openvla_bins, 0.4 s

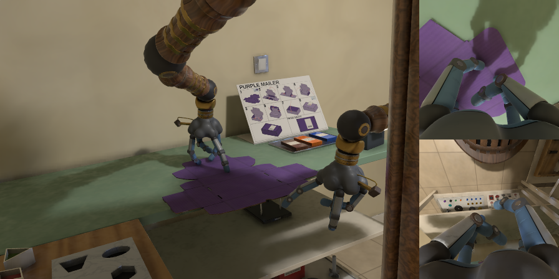R 353 230 1004, -8 95 31, -93 -18 32, 85, tips 0 34 122, 27 0 179, 0 139 161, -27 0 179. L -19 77 1397, -2 92 40, -58 -33 74, 88, tips 0 -35 122, 28 0 179, 0 -142 159, -28 0 179. Base. Camera 1299, -9 -96 -25

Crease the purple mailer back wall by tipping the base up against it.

105 115 139 131 133 134 113 128 128 128 128 128 128 127 129 127 128 128 128 128 128 128 128 128 128 105 128 128 128 128 128 128 128 130 129 128 128 128 128 128 128
